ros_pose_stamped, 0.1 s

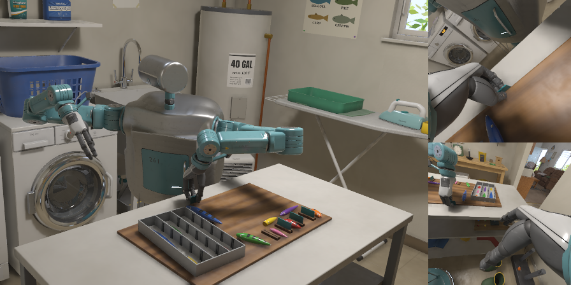R 439 -171 151, -24 41 -88, 87 50 0, 96, tips 15 -12 123, 21 106 124, 4 106 125. L 416 204 21, 14 24 -96, 48 83 27, 3, tips 16 -44 123, 23 -62 125, 6 -63 124. Base. Camera 1762 556 674, -93 -21 -31, -25 97 7
right_pose: {position: {x: 0.4386, y: -0.1714, z: 0.1511}, orientation: {x: -0.486, y: -0.840, z: -0.120, w: 0.211}}
right_gripper: {position: 0.0960}
right_thumb: {thumb_x: 0.0150, thumb_y: -0.0120, thumb_z: 0.1231}
right_index: {index_x: 0.0212, index_y: 0.1056, index_z: 0.1243}
right_middle: {middle_x: 0.0040, middle_y: 0.1063, middle_z: 0.1253}
left_pose: {position: {x: 0.4159, y: 0.2042, z: 0.0212}, orientation: {x: 0.257, y: 0.957, z: 0.133, w: 0.035}}
left_gripper: {position: 0.0031}
left_thumb: {thumb_x: 0.0159, thumb_y: -0.0441, thumb_z: 0.1225}
left_index: {index_x: 0.0230, index_y: -0.0617, index_z: 0.1248}
left_middle: {middle_x: 0.0060, middle_y: -0.0625, middle_z: 0.1243}
base: {forward: 0.0000, left: 0.0000, turn_left: 0.000}

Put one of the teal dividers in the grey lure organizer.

right_pose: {position: {x: 0.4386, y: -0.1712, z: 0.1512}, orientation: {x: -0.486, y: -0.840, z: -0.121, w: 0.211}}
left_pose: {position: {x: 0.4145, y: 0.2019, z: 0.0210}, orientation: {x: 0.257, y: 0.959, z: 0.118, w: 0.032}}
left_gripper: {position: 0.0000}
left_thumb: {thumb_x: 0.0159, thumb_y: -0.0470, thumb_z: 0.1225}
left_index: {index_x: 0.0234, index_y: -0.0618, index_z: 0.1247}
left_middle: {middle_x: 0.0058, middle_y: -0.0624, middle_z: 0.1247}
base: {forward: 0.0000, left: -0.0001, turn_left: 0.000}
